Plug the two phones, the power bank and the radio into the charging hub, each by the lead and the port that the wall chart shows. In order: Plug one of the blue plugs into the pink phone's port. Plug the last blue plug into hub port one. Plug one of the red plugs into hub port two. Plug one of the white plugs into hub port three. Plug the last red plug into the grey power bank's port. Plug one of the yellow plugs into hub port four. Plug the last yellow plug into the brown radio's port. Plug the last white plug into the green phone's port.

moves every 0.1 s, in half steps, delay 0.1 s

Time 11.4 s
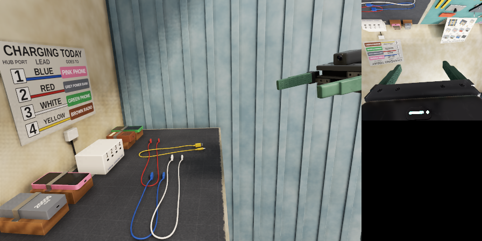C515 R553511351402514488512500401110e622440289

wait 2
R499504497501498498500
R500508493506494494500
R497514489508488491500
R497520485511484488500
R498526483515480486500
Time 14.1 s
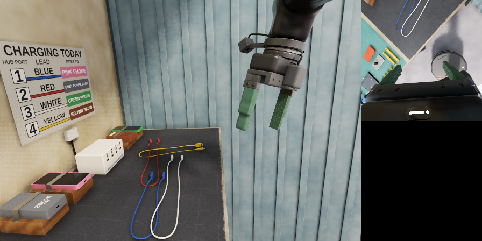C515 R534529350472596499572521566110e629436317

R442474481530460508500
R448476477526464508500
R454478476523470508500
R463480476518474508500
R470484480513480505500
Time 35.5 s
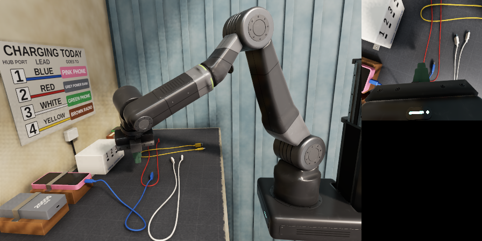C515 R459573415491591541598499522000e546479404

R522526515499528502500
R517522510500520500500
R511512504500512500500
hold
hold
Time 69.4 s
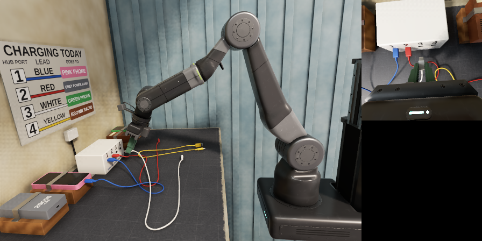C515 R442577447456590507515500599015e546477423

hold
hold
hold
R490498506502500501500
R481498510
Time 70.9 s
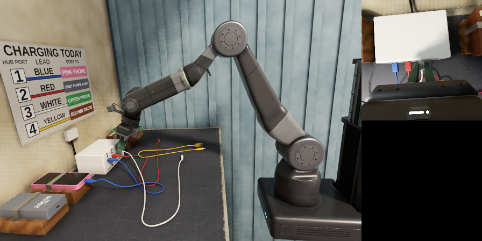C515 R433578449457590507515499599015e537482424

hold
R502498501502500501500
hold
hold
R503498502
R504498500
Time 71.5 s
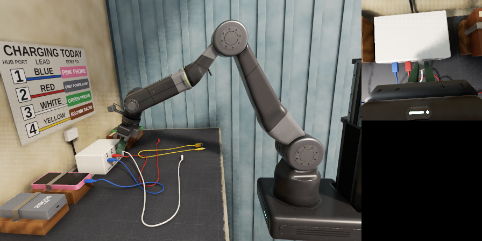C515 R433578449456590508515499599015e538482424

hold
hold
R504498500500500500514
R504498500500500500509
hold
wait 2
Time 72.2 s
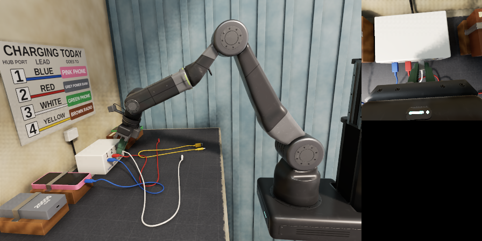C515 R433578449456589508515498599022e538482424

hold
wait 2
R509486500
R516474504500502500500
R525466517500512500500
R532468532500522500491
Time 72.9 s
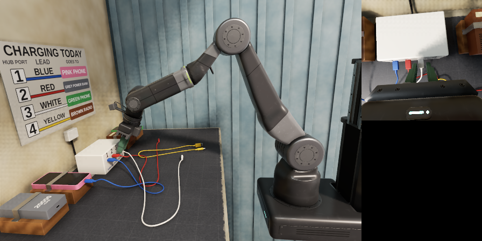C515 R435575449456589508515498599024e541480424

R533476544500530500500
R527486550500534500500
R524494551500536500500
R525496553500536500500
R525496553499534502500
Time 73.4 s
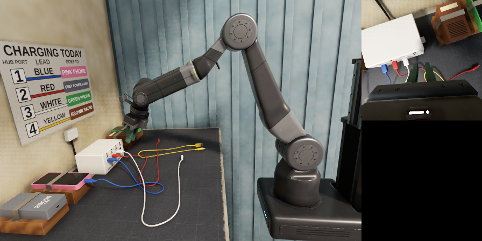C515 R442570461460590519541499591015e545478426

R522498554499534502500
R522498554502536501500
R523500552502536501500
R525498553500536500500
R525498553500536500500
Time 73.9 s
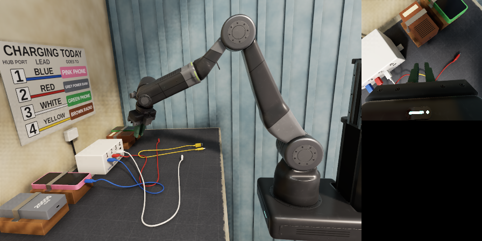C515 R448570475467589531569500573015e545478429

R523500552500534500500
R523500552500534500500
R523502552500536500500
R523506552502536501500
R521510551502534501500
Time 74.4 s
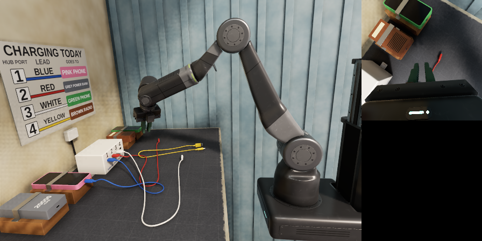C515 R454570489479590539588500547015e543480433

R522516550500534500500
R523524545500536500500
R521530540502534501500
R515530530502526501500
R510524519500516500500
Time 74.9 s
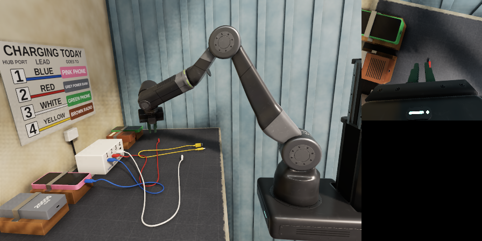C515 R460576502493589545599500516015e538484438

R506512510500508500500
R503502502
hold
hold
hold
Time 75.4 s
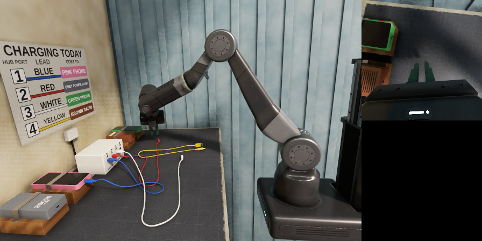C515 R461579505496589545600500508015e536485440

hold
hold
R501498498
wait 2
R502508492
R503516486
R503520486
R502520492
R502520497
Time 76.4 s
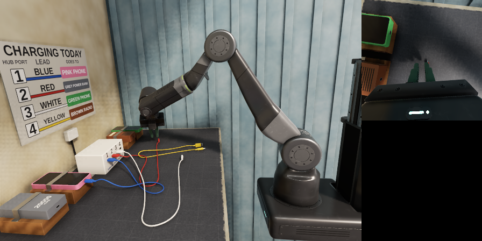C515 R461582503496589545600500508015e535486439

R504514500502500497500
R513506501502500485500
R524504502502500471500
R527508501504500465500
R521510500503500467500
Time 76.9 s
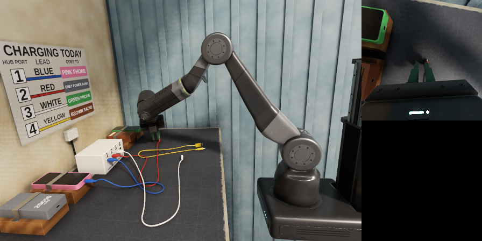C515 R463585503505589546599490509015e532488440

R523506500500500479500
R530502501500500496500
R526500499499500513500
R514502496498500529500
R507506495496500535500
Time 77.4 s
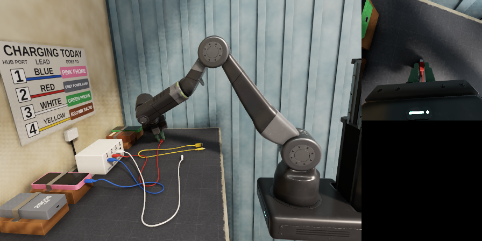C515 R469587503515587547597478509015e531489440

R507508495497500533500
R504504498498500520500
R504502498
R501502498499500502500
R501502498500500500493
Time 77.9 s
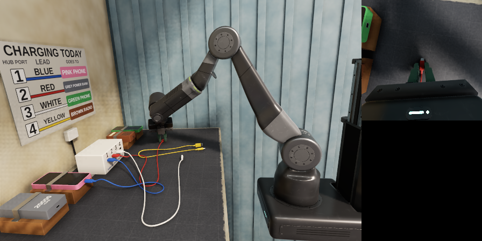C515 R470588502496589545600500509015e538483440

R501502498500500500485
hold
hold
R501500498
R501492498
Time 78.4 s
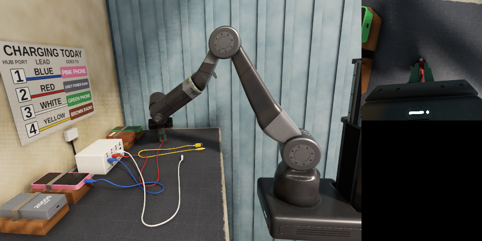C515 R470588502496589545600500508011e539483439

R501482498
R501464498
R503452499
R503454499
R501466498
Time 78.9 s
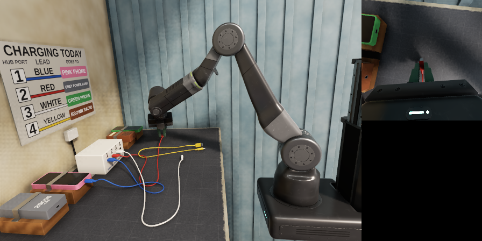C515 R470580502496589545600500509011e542481438

R501482498
hold
hold
R499488490500498500500
R496474475500494500500
R492454454500486500500
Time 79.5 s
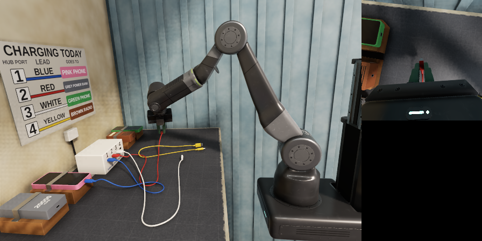C515 R470577501496589545600500509011e544480437

R487442437500480500500
R485440422501476498500
R480448410501472498500
R479466400500472500500
R479482396499472502500
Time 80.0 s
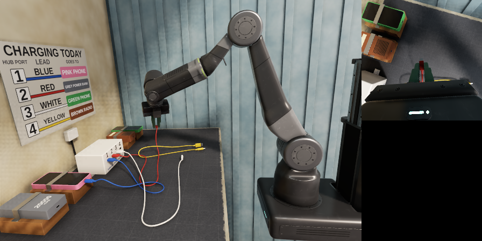C515 R466563484488589544596499528011e552475429

R477492395500472500500
R478496393500472500500
R476498392500474500500
R478498393500474500500
R478500393500472500500
